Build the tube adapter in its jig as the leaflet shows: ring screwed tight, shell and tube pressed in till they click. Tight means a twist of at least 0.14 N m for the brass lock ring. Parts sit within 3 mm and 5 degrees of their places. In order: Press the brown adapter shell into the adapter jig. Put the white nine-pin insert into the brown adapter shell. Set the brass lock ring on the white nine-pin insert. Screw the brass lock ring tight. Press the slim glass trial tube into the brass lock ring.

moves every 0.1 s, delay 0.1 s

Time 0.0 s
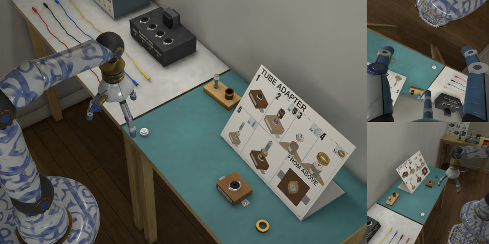C549 R457775501501600500445500583142t500418647i571541647m429541647e401705441

hold
B502500500
B508501500
B516502500
B524502500
B530503500
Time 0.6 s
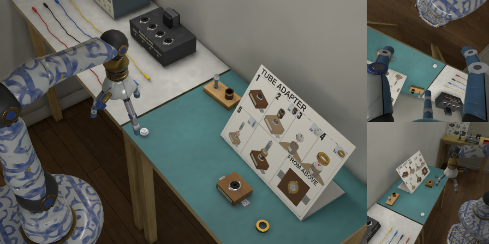C549 R461775504501600501445500583142t500418647i571541647m429541647e403705444

B536503500
B540504500
B543504500
B545504500
B545504500
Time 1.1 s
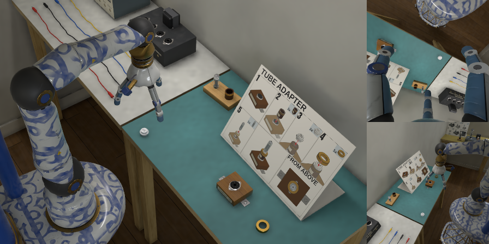C549 R477775517501600500445500583142t500418647i571541647m429541647e419705456

B543504500
B540504500
B536504500
B530503500
B523502500
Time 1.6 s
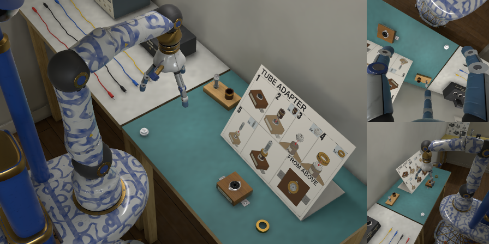C549 R494776531501600500445500583142t500418647i571541647m429541647e436705470

B515501500
hold
hold
hold
hold
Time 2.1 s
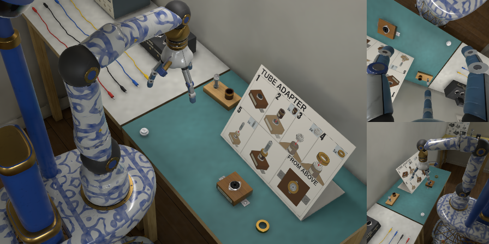C549 R498775534501600500445500583142t500418647i571541647m429541647e442705475

hold
hold
R506503502500505500500t500502500i499499500m501499500
R513507505500512500500t500507500i494497500m506497500
R519510509500522500500t500512500i490494500m510494500
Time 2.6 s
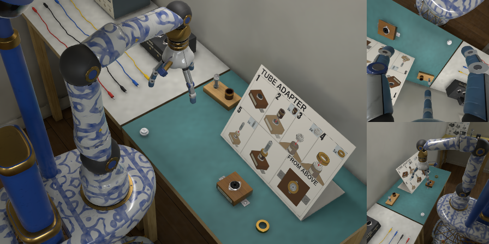C549 R500777535501600500449500586142t500420647i570540647m430540647e443705475

R522512511500532500500t500511500i490495500m510495500
R525516515500542500500t500508499i491495499m509495499
R528518518500550500500t500506500i491495500m509495500
R531521522500555499500t500505500i491494500m509494500
R532523525501557499500t500506500i490494500m510494500
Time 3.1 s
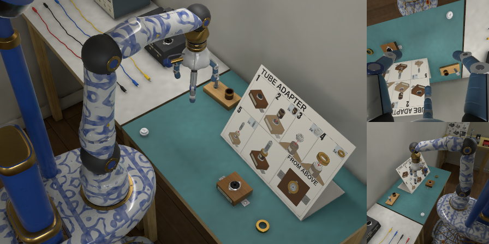C549 R513785543500600500522500598111t500435647i554531647m446531647e454706486

R531525528501556499500t500507500i490494500m510494500
R530526530500557499500t500508500i490494500m510494500
R528526531500556499500t500508500i490494500m510494500
R526526532501556499500t500508500i490494500m510494500
R524526533501556499500t500508500i490494500m510494500
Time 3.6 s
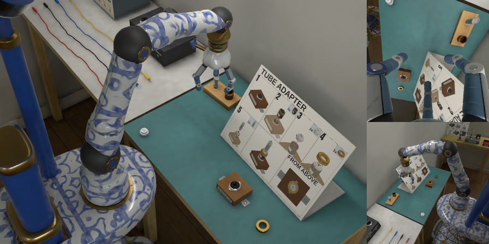C549 R530799558500600499596500529080t500446647i539522647m461522647e470714503

R522527535501557499500t500509500i495498500m505498500
R520528536500557499500t500512500i496498500m504498500
R518529535500557499500t500512500
R515530535500556499500t500506499i489494497m511494497
R513530535501556499500t500501500i499499500m501499500
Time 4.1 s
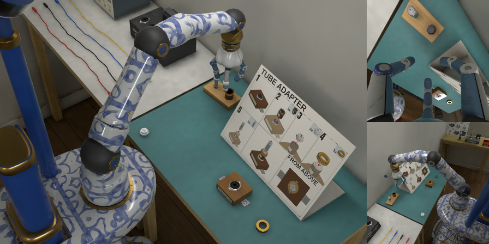C549 R541814577499600499570500429056t500463647i531518647m469518647e481729523

R510530532501555499500t500502500
R507528527500553499500m496502501
R504525520500546499500
R502522514500538499500
R501516508501526499500
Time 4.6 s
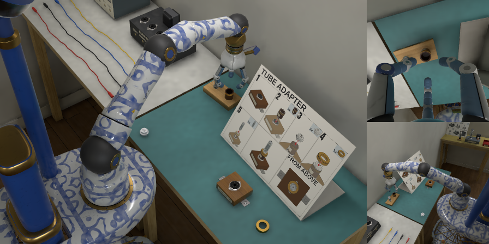C549 R545830591500600499483499401053t500465647i530517647m470517647e485748538

R501511505501515500500
R500506502500507500500
R500502500
hold
R500499500501500500500
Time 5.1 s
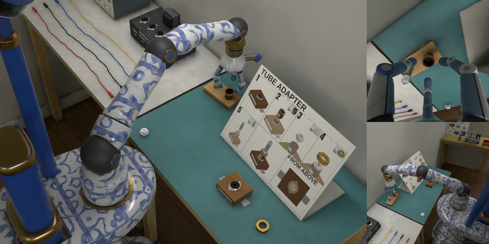C549 R545834593500600499463500407054t500465647i530517647m470517647e486753541

hold
hold
R499509499
R499519498t500503500i497499500m503499500
R500523498500499500500t500502499i496498499m503498499
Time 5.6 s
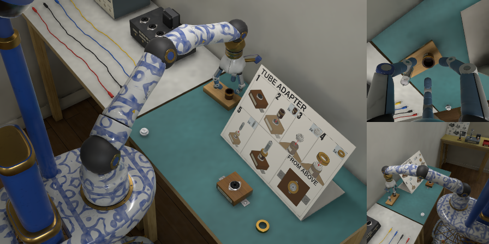C549 R545837592500600500463500407053t500465646i530517647m470517647e485753541

R500521499t500508498i489494497m510494497
R500515500t500501500i498499500m501499500
R500509500t500506499i492496498m508496498
Rt500499501i503502501m497502501
hold
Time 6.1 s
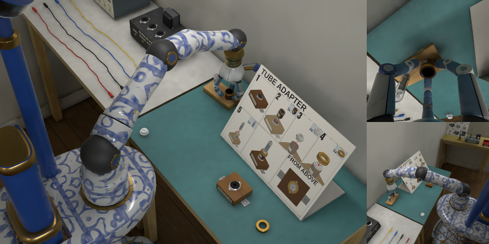C549 R545845592500600500463500407037t500472645i522513645m478513645e486756542

Rt500500501i500500501m499500501
Rt500507501i493496501m507496501
Rt500511501i491494501m509495501
Rt500511500i494496500m509495500
Rt500505498i493496497m506497497
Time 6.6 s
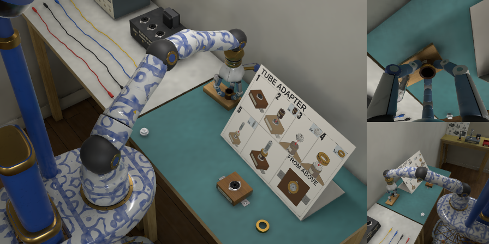C549 R545845592500600500463500407029t500478648i519511648m480512647e486756542

Rt500510494i485491491m514492492
Rt500516491i478487486m521487487
hold
hold
Ri480489488
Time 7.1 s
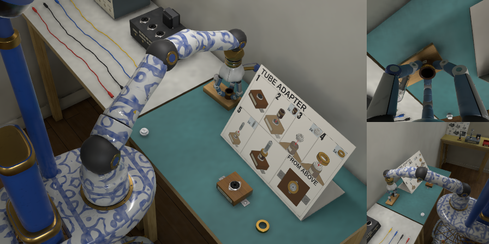C549 R545845592500600500463500407026t500479646i517510646m481510646e486756542

hold
hold
R500495499
R500490499
R499485499
R498483498500498500500
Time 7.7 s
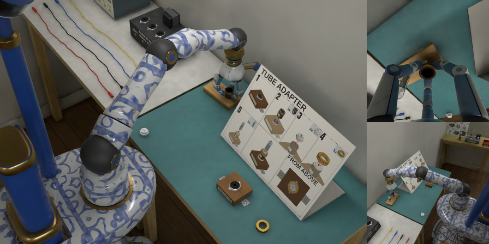C549 R545843592500600500463500407026t500479646i517510646m481510646e486755541

R492480492500492500500
R485478483499486500500
R477479471500480500500
R472483461500473500500
R471485451500465500500
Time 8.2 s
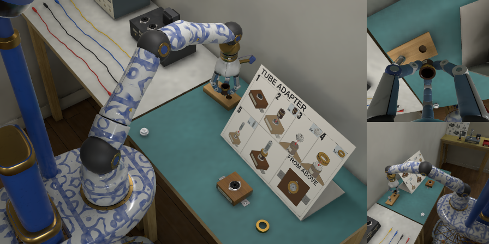C549 R538832582500600501487501401026t500479646i517510646m481510646e477736533

R473488445499458500500
R478491441499451500500
R483493439499446501500
R489495437499444501500i481488489m521489488
R495496437499443501500
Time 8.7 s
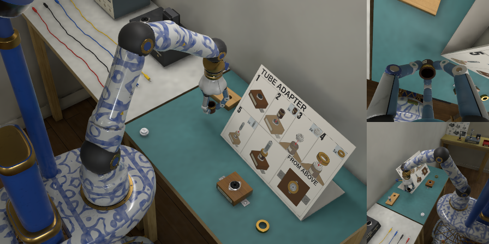C549 R526827555501600501560500420026t500479646i517510646m481510646e471719514

R502497436500443501500
R508499437500443501500
R515501438499445500500
R520501440499449500500
R526502443499455500500
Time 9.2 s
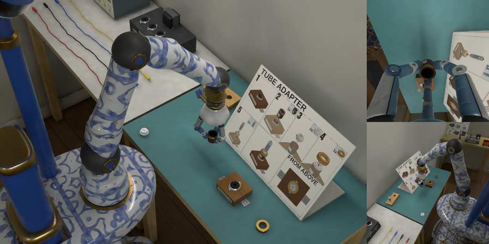C549 R529826518501600500598499522026t500479646i517510646m481511646e471711491

R529504448500461500500
R528506457500469500500
R525507466499476500500
R519507477499484500500
R513507486499490500500
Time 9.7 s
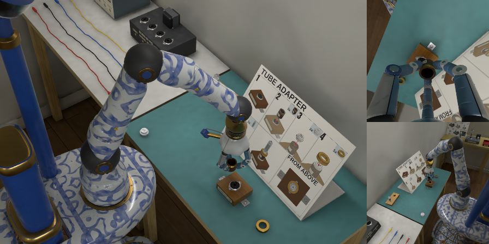C549 R542828496500600500569500572026t500479646i517510646m481511646e480713486

R506505494
R502502498500499499500
hold
R500499500
hold
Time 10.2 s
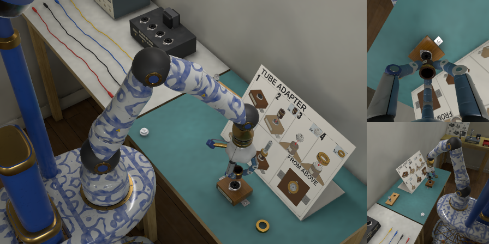C549 R545831492500600500562500578026t500479646i517510646m481511646e483715485

hold
hold
hold
R500499501
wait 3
R499507498500500499500
R498514496
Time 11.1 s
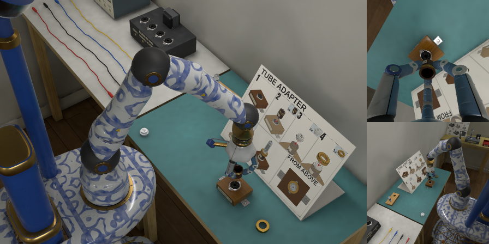C549 R545830492500600500562500578026t500479646i517510646m481511646e483715485

R498517496
R498516498500500499500
R499511499
R500506500
R500504500
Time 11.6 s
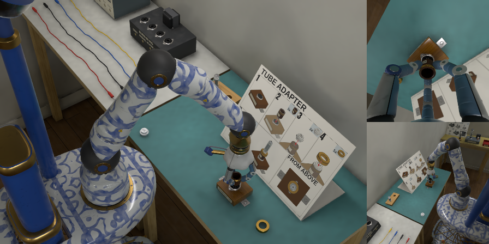C549 R544838491502600500562499578026t500479646i517510646m481511646e487717485

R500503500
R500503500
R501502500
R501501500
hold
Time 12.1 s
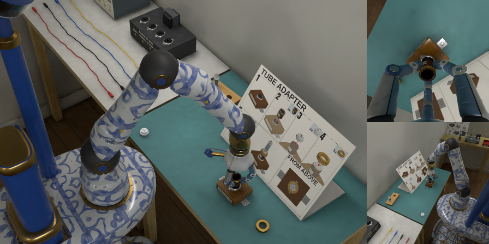C549 R545840491502600500562499578026t500479646i518510646m482511646e488718485

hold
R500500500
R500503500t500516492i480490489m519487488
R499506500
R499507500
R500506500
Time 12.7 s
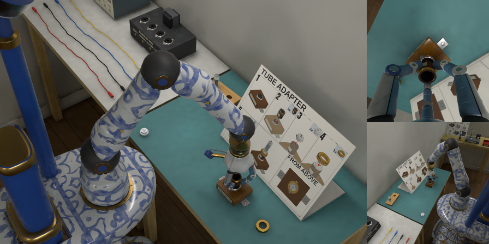C549 R545842491502600500562499578026t500479646i517511646m481509646e489718485

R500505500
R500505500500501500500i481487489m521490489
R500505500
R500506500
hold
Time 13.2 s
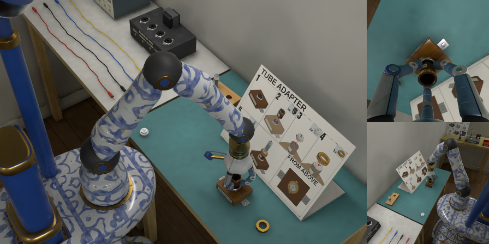C549 R545843491502600500563499578026t500478646i517511646m481509645e490719486

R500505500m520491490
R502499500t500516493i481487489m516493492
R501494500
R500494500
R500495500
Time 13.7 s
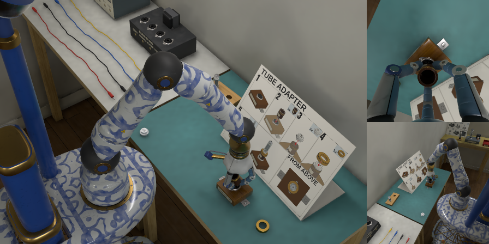C549 R545843491502600500563499578022t500480646i517510646m485509644e490719486

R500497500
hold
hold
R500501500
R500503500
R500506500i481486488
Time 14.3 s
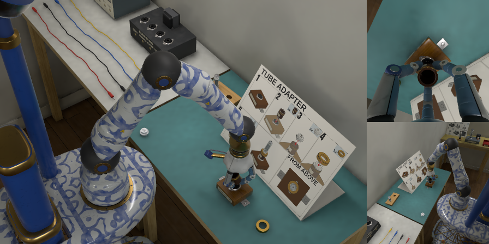C549 R545842491502600500563499578022t500480646i517510646m485509644e489719486

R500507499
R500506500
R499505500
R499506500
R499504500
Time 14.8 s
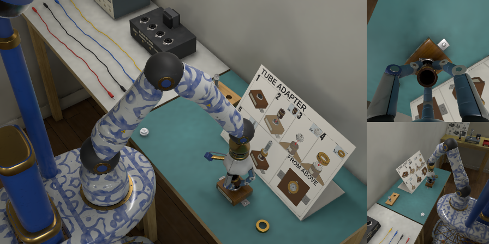C549 R545844491502600500563499578022t500480646i517509646m485509644e491719486

R500496501t500511495i486496493m512493494
R500491501
R500490500i486497493m512492493
R500493500m513491492
R501497500
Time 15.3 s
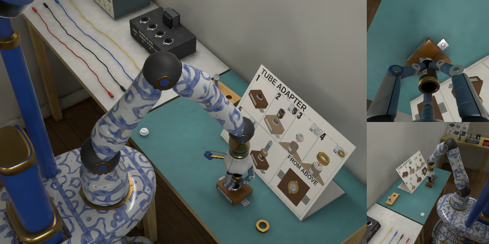C549 R544842491502600500563499578013t500486644i512504643m487508644e489719486

Ri486497493
hold
hold
R500502500
R500505500i486498493
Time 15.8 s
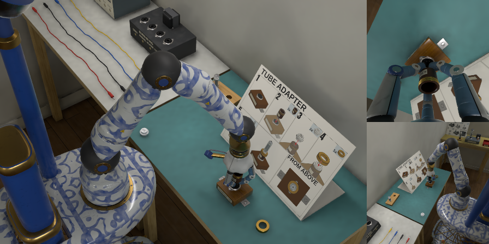C549 R545842491502600500563499578013t500486644i512504643m486507644e489718486

R500505500
R500504500t500507496i489497495m511493494
Rt500502499i496499499m504498499
Rt500499500i501500500m501500500
R500500500m500500499
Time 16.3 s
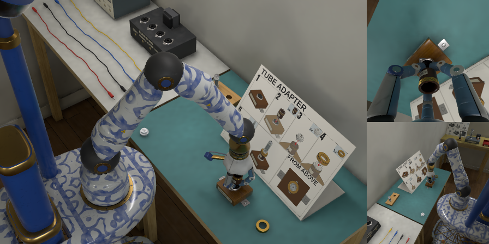C549 R545844491502600500563499578014t500485644i512505644m486508644e490719486

Rm500500499
hold
hold
Rt500499500i501501500m499500500
Rt500498500
hold
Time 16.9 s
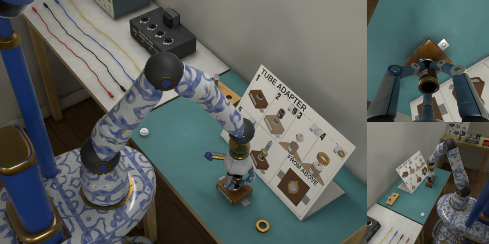C549 R545844491502600500563499578017t500484644i514505644m484509644e490719486

hold
Rm501500500
Rt500501500
hold
R500501499500498501500
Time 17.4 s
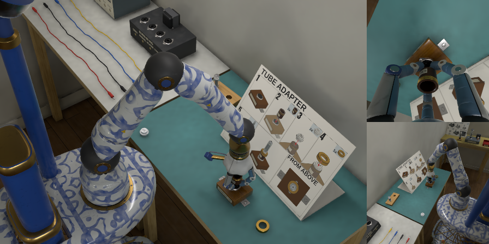C549 R545844491502600500563499578019t500482644i515506644m484509644e490719486

R499502499500496502500
R499502500500496501500t500498500i502501500m498501500
hold
Rt500498500
hold
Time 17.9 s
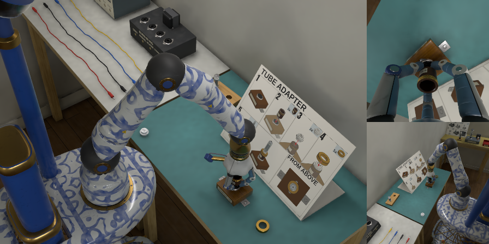C549 R544845491500600500559500580021t500482644i516507644m483509644e491720485

hold
hold
R500500501499499501500t500501500i499499500m501500500
R500499503499497501500
R500499505499495501500
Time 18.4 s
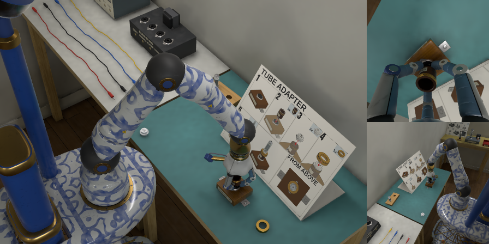C549 R544845491500600499559501581022t500481644i516507644m482510644e491720486

R500498506498494501500
R501499508497493501500
R501499510497491501500
R501500512497489502500
R501500512497489502500
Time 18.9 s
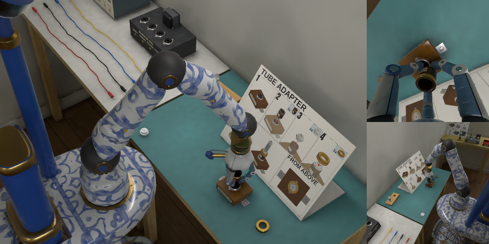C549 R545844495498600495548505587021t500481644i516507644m483510644e492721489

R501501512497489501500
R500501511497490500500
R500501509498491500500
R500502507500493500500
R500503505500495500500
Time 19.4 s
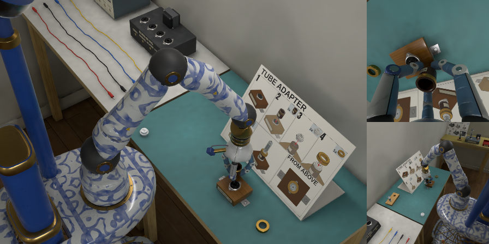C549 R545845501498599489529511595021t500481644i516506644m483510644e493722493

R500503503500497500500
R501504502
R500504500
R500503500
R500503500
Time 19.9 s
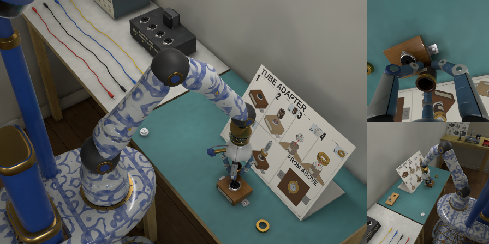C549 R545847502498599490525511596021t500481644i516506644m483510644e494723493

hold
Rm501499499
hold
Rm500499500
hold
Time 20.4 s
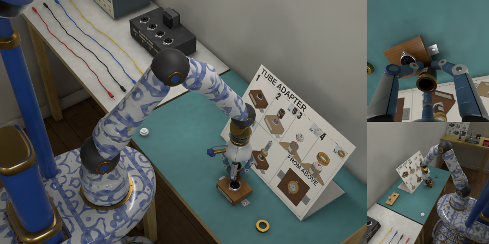C549 R545847502498599489525511596021t500482644i516506644m483510644e494723494

Rt500495502i504503501m496502501
R501501501t500492503i506505502m494503502
R501500502502500500500t500489503i506506502m495504502
R500499500507500499500t500488503i505504501
R500498498510500498500t500489503i503503501m498501501
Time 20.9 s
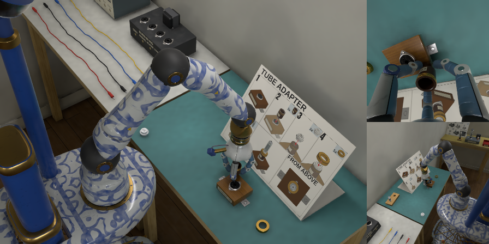C549 R545847503498600491525509596033t500476645i521511646m478513646e494723492

R500499498507500499500t500491503
R500500499503500500500t500491503m499500500
Rt500491503
hold
Rt500491502
